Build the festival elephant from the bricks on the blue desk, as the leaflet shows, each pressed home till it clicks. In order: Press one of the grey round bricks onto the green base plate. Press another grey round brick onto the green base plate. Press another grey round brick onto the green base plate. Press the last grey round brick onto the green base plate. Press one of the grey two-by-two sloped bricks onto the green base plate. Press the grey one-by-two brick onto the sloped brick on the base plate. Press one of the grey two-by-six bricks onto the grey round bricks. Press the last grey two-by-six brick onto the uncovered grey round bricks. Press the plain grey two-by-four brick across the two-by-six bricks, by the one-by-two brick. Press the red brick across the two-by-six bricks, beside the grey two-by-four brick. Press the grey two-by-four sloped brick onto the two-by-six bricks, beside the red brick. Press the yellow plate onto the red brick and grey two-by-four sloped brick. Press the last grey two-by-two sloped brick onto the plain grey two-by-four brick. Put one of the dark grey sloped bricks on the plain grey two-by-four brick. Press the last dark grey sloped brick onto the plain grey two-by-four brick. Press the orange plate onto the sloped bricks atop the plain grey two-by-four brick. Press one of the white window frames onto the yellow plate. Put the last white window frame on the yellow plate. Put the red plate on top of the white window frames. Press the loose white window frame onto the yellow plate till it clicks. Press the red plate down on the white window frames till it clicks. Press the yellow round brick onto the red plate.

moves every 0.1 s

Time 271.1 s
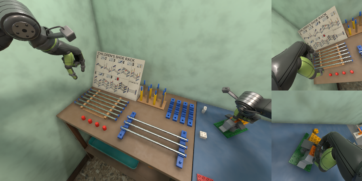C540 R635626337500600501595499530000t518539604i520552606m507543565r490541558l479540553e626554256 L441561347500600500483500401025t515481625i515425625m506456574r490460567l479461559e379533277

R499476499t499498502i499504502m500500509r500499508l500499507
R499489497
Rm499503505
Rm499500502
Rm500500502
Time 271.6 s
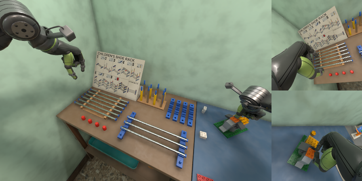C540 R635620337500600501595499530000t517538606i519556608m506544572r490540566l478539560e626552255 L441561347500600500483500401025t515481625i515425625m506456574r490460567l479461559e379533277

Rm500500501
R500504499m500500501
R500514497
R500518496
R500513498
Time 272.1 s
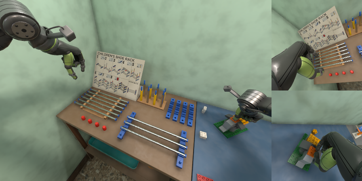C540 R635625336500600501595499530000t517537606i519556608m506543574r490540566l479539560e626554255 L441561347500600500483500401025t515481625i515425625m506456574r490460567l479461559e379533277

R500509499
R499509499
R499512498t501500501i500501501
R500515498
R500518498499500501500i499501503
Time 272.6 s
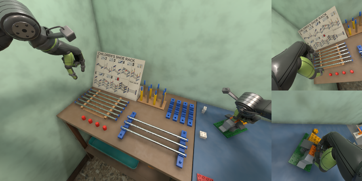C540 R636627338501600503595498530000t517539604i519555606m506543574r490540566l479539560e627556257 L441561347500600500483500401025t515481625i515425625m506456574r490460567l479461559e380533278

R500519498
R500520497i499502504
Rt502498504i499503505
R500516497t502497505
R500510497i499503506
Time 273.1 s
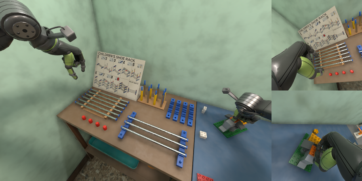C540 R636627338501600504595498530000t517540604i519555606m506543574r490540566l479539560e627556257 L441561347500600500483500401025t515481625i515425625m506456574r490460567l479461559e380533279

R500498497t502496506i499504506
R500482498e501488496
R501476498t501496503i499504503
R500482498t499500498i500499498
Rt499502497i500498497
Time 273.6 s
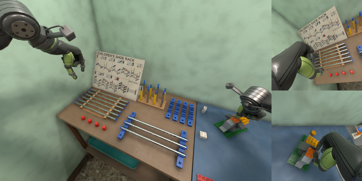C540 R635620336500600502595500530000t518536608i518558610m506543574r490540566l479539560e626552255 L441561347500600500483500401025t515481625i515425625m506456574r490460567l479461559e379533277

hold
hold
Ri500499499
R499499499 L500499499
hold
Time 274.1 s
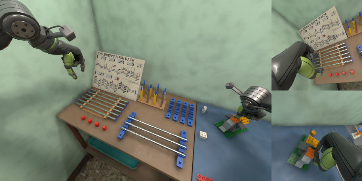C540 R635620336500600502595500530000t518538607i518556608m506543574r490540566l479539560e626552255 L441561347500600500483500401025t515481625i515425625m506456574r490460567l479461559e379533277

hold
hold
hold
R500509499
R499518499
R499517499
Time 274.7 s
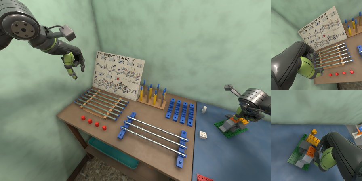C540 R635624336500600502595500530000t518538607i519556608m506543574r490540566l479539560e626553255 L441561347500600500483500401025t515481625i515425625m506456574r490460567l479461559e379533277

R500511499
R500509499
R499511498
R500514498
R500516498t500499501
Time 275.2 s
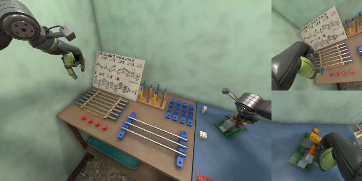C540 R635628337501600503595499530000t517539605i519556606m506543574r490540566l479539560e626555257 L441561347500600500483500401025t515481625i515425625m506456574r490460567l479461559e379533278

R500517497t500498502i500501502
R500519497
Ri499501504
R501517497t501497504i499502505
R501511497t501496505
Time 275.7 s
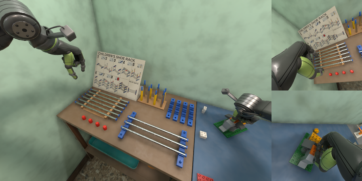C540 R636628338501600504595498530000t517539604i519555605m506543574r490540566l479539560e627555258 L441561347500600500483500401025t515481625i515425625m506456574r490460567l479461559e380533279

R501502497i499503506
R500486497t501496505
R500472497i499504504
R500475498t500499500i500501500
R499489498t500502498i500499498
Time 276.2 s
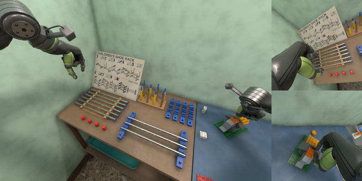C540 R635620336500600502595499530000t518535609i518558611m506543574r490540566l479539560e626552254 L441561347500600500483500401025t515481625i515425625m506456574r490460567l479461559e378533277

Ri500499497
R500498500t500502498i500499498
hold
R500499499t500497504i499505506
Rt500483515i497520516
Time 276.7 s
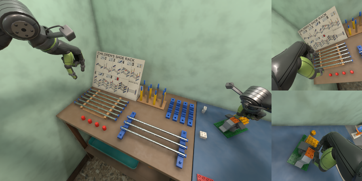C540 R635620336500600502595500530000t518537607i518557610m506543574r490540566l479539560e627552254 L441561347500600500483500401025t515481625i515425625m506456574r490460567l479461559e379533277

Rt500465518i496538516
Rt501461512i498538508
Rt499470503i500528499
Rt497484498
Rt497492498
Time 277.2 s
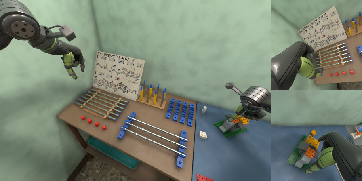C540 R635620336500600502595500530067t517492624i515605624m506543574r490540566l479539560e627552254 L441561347500600500483500401025t515481625i515425625m506456574r490460567l479461559e379533277

Ri500501500
hold
hold
R496497505500497500500t500506502i500494502
R493496511500493500500t500516501i500488501
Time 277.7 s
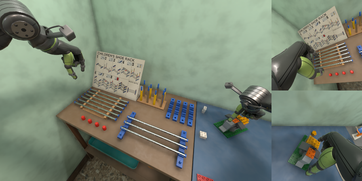C540 R634620338500600501594500533067t515491624i515602625m506543574r490540566l479539560e626552255 L441561347500600500483500401025t515481625i515425625m506456574r490460567l479461559e379533277

R488495518500489500500i500488501
R485496523500486500500t500510500i500489500
R483499527500485500500t500510500i500489500
R482502528500483500500t500512500i500489500
R482506528500483500500t500501500i500500499
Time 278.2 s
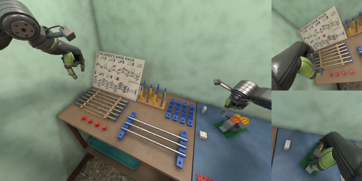C540 R626620351500600500582500558036t515512625i515582626m506543574r490540566l479539560e623552262 L441561347500600500483500401025t515481625i515425625m506456574r490460567l479461559e379533277

R482509529500483500500t500508499i500493499m500500499r500500499l500500499e487501520
R482511529500483500500t500502500i500496500m500501500r499500500l501500500e485503523
R482512529500483500500m500501500e485509521
R483515525500485500500t500505500i500494500m500499500e486512519
R486516521501487500500t501515498i502484498m500499497r500501498l500500498
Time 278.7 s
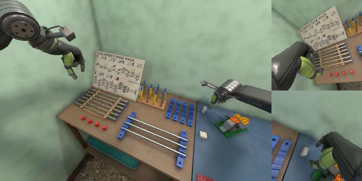C540 R617627367500600499561501579027t515517624i515575625m506543574r490540566l479539560e615556273 L441561347500600500483500401025t515481625i515425625m506456574r490460567l479461559e379533277

R491516513501492500500t500503500i500497500m500499500r501500500l500499500
R496516505501496500500t499496500i499506500m500500501r500500501
R499509501t499492501i499510501l500500501
R500502499
hold
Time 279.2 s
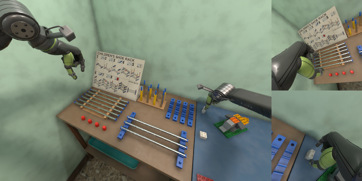C540 R615633370500600500556500583029t515516625i515578625m506543574r490540566l478539560e612560277 L441561347500600500483500401025t515481625i515425625m506456574r490460567l479461559e379533277

hold
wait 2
R501505499
R502512499500501500500
R501515499
R500514499
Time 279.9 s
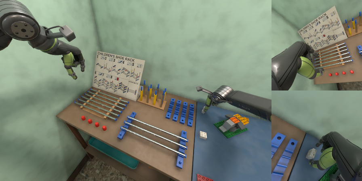C540 R615637370500600500557500582030t515516625i515578625m506543574r490540566l478539560e611562277 L441561347500600500483500401025t515481625i515425625m506456574r490460567l479461559e379533277

R500511498
R500507498
R500504499
R500502499
hold
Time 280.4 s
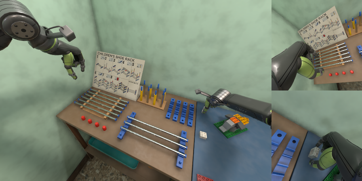C540 R615641369500600500557500582030t515516625i515578625m506543574r490540566l478539560e611564278 L441561347500600500483500401025t515481625i515425625m506456574r490460567l479461559e379533277

R500499499
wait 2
Rt500512500i500488500
hold
Rt500507500i500493500
hold
Rt501507498i501492498m500500499r500500499l500500499
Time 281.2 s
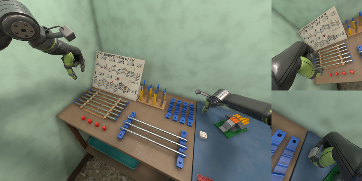C540 R615641369500600500557500582017t515524625i515569626m506543574r490540566l478539560e611564278 L441561347500600500483500401025t515481625i515425625m506456574r490460567l479461559e379533277

Rt502514496i502485496m500500497r500500497l501500497
R500494499t501517495i502483495
R500486499m500500497r500500497l501501497
R503476497500502500500t501517496i502483495m500500497r500500497l501501497
R508468493500505500500m500500497
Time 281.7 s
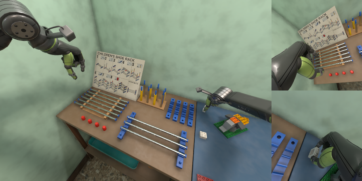C540 R616636369500600500558500582014t515527624i515568625m506543570r490540562l479540556e612561277 L441561347500600500483500401025t515481625i515425625m506456574r490460567l479461559e379533277

R515466488500509500500m500500497r500500497l500500498
R521471483500513500500
R525476481500516500500t501514496i502485496m500500497r500501497l500500498
R526480480499517500500t501513496i502486496m500500497l500501498
R526481480499517500500t501513497m500500497r500501498
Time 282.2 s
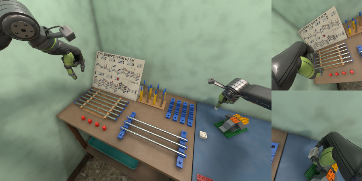C540 R627622361500600500576500565014t515526624i515568625m506543565r490541558l478540553e618554270 L441561347500600500483500401025t515481625i515425625m506456574r490460567l479461559e379533277

R525481480500516500500i502487497m500501498r500501498l500501499
R526480480500516499500t501514496i502485496l500501499
R526481480500517499500t501515496m500501499r500501499
R524487481500516500500m500501499r500502499
R521498483500514500500
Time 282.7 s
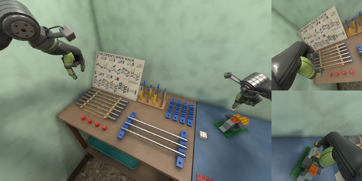C540 R640613350500600501592500540015t515526624i515568625m506545563r490542556l478542551e622551264 L441561347500600500483500401025t515481625i515425625m506456574r490460567l479461559e379533277

R515507488499510500500
R508513493499505500500
R502511497
R500505499
hold
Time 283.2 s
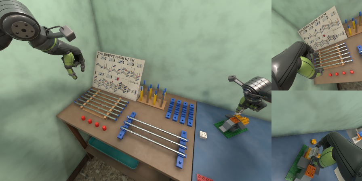C540 R644618347500600500595500531015t515526624i515568625m506545563r490543556l478542551e622553264 L441561347500600500483500401025t515481625i515425625m506456574r490460567l479461559e379533277

hold
hold
R500504498501501499500
R500509498e498500504
R499509498e498500504
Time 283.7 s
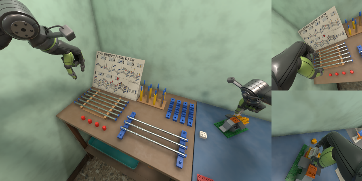C540 R645620347501600500595499530015t515526624i515568625m506545563r490543556l478542551e622552264 L441560347500600500483500401025t515481625i515425625m506456574r490460567l479461559e379533277

R498505499e499502502
R498503499
R499502499
R499502499
R500503499
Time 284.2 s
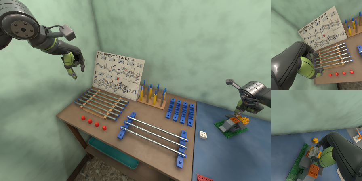C540 R644623347501600501595499530015t515526624i515568625m506545563r490543556l478542551e621553264 L441561347500600500483500401025t515481625i515425625m506456574r490460567l479461559e379533277

R500504499500501500500
R499504499
R500505499
R500505499
R500504499
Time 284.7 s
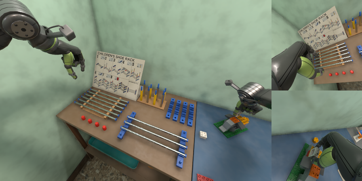C540 R644624347501600501596499529015t514527624i515568625m506545563r490543556l478542551e621554265 L441561347500600500483500401025t515481625i515425625m506456574r490460567l479461559e379533277

R500505498
hold
hold
R500502499
R500500499
hold
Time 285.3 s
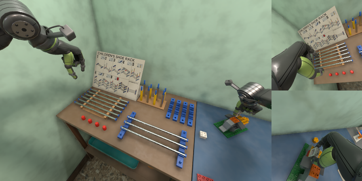C540 R644624348501600501596499529015t514526624i515568625m506545563r490543556l478542551e621554266 L441561347500600500483500401025t515481625i515425625m506456574r490460567l479461559e379533278

Rt503515496i502484495
R500500498
hold
Rt502512497i502488497
Rt501504499i501496499
Rt500499500i500501500
Rt500497500i500503500
Rt500495500i500505500
Rt500490500i500509500m500499505r500498504l501498502
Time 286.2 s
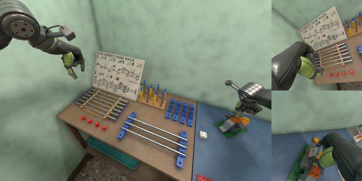C540 R644624347501600500596499529020t514523624i515571625m506545563r490543556l478542551e621554265 L441561347500600500483500401025t515481625i515425625m506456574r490460567l479461559e379533277

Rt501492500m500499506l500499503
Ri500504500m500500506r500498507l501498506
Rm500500506r500500504
Rm500500505r500500502l500500502
R500497499m500499504r500500502l500500502
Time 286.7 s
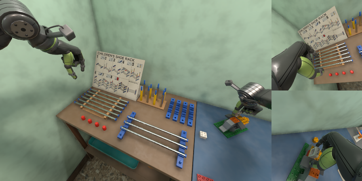C540 R644624347501600500596499529031t515515624i515578625m506544572r490541563l479539557e621554265 L441561347500600500483500401025t515481625i515425625m506456574r490460567l479461559e379533277

R500489499
R499480499
R494472494500498500500r500500502l500500501
R487471486500496500500
R479481475500493500500
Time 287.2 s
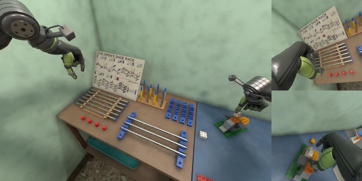C540 R642614344501600501595499532030t515515624i515578625m506543574r490541565l478539559e624550260 L441561347500600500483500401025t515481625i515425625m506456574r490460567l479461559e379533277

R471494467500490501500
R466503463500488501500
R465505462499488501500
R466506463499489501500
R469505465499490501500
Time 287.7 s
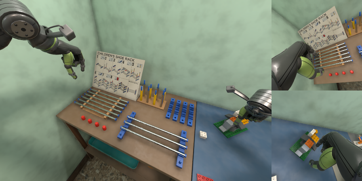C540 R625614326500600501587499550030t515515624i515578625m506543574r490541566l478539559e630551243 L441561347500600500483500401025t515481625i515425625m506456574r490460567l479461559e379533277

R473504470499491501500
R479503477499493501500
R489502487500496500500
R496501495
hold
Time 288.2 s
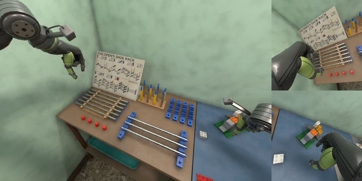C540 R616616317500600500581499559030t515515624i515578625m506543574r490541566l478539559e632553236 L441561347500600500483500401025t515481625i515425625m506456574r490460567l479461559e379533278

hold
B499500499
B492497491
B479492476
B464488460
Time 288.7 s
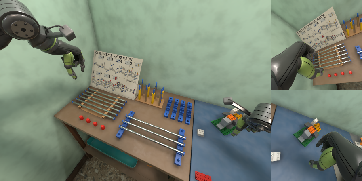C541 R616616316500600499581500559030t515515624i515578625m506543574r490541566l478539559e633552233 L441561346500600499483499401025t515481625i515425625m506456574r490460567l479461559e379533275

B453485448
B447484442
B448484443
B455486449
B465489460
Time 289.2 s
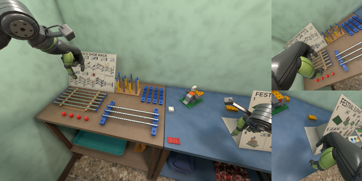C540 R616616318500600501581500559030t515515624i515578625m506543574r490541566l478539559e631553238 L441560348500600500483500401025t515481625i515425625m506456574r490460567l479461559e378533280

R497500505499500500500 B480494477
hold
hold
hold
hold
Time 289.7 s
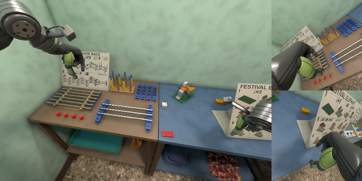C540 R616616317500600500581500559030t515515624i515578625m506543574r490541566l478539559e632552235 L441561347500600499483499401025t515481625i515425625m506456574r490460567l479461559e379533277

hold
hold
hold
hold
hold
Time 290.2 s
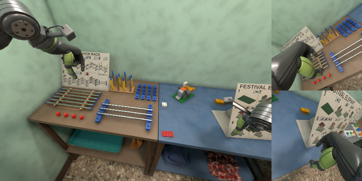C540 R616616317500600500581500559030t515515624i515578625m506543574r490541566l478539559e632552236 L441560347500600500483500401025t515481625i515425625m506456574r490460567l479461559e379533278

hold
R512500497500502500500
R525502495500505500500
R538504493500508500500
R546505492500509500500
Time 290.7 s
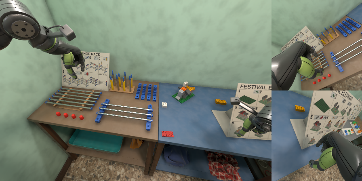C540 R625617316500600500585501553030t515515624i515578625m506543574r490541566l478539559e633554232 L441561347500600500483500401025t515481625i515425625m506456574r490460567l479461559e379533278

R551506491500510500500
R551506491501510499500
R552506491501510499500
R552505491500510499500
R552505491500510499500
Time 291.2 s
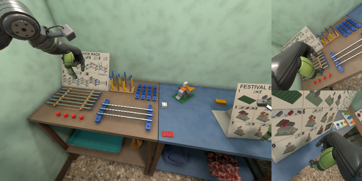C540 R653621311499600500593501537030t515515624i515578625m506543574r490541566l478539559e633556226 L441561347500600500483500401025t515481625i515425625m506456574r490460567l479461559e379533278

R552506491500510499500
R551506492500510500500e500499507
R550507492500510499500e499499512
R545510493501509499500e500500515
R537514493500507499500e499503517
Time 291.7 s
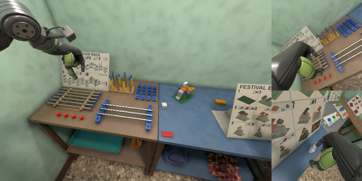C540 R680627307499600500598501519030t515515624i515578625m506543574r490541566l478539559e633556231 L441561347500600500483500401025t515481625i515425625m506456574r490460567l479461559e378533278

R523515495500505499500e499503514
R511514497
R504507499
hold
hold
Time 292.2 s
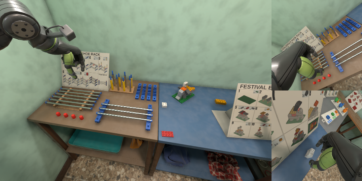C540 R688632305500600500599500515030t515515624i515578625m506543574r490541566l478539559e632557236 L441561347500600500483500401025t515481625i515425625m506456574r490460567l479461559e378533277

R498499499
R499500499500501500500
R502506499
R504512500500502500500
R503515500
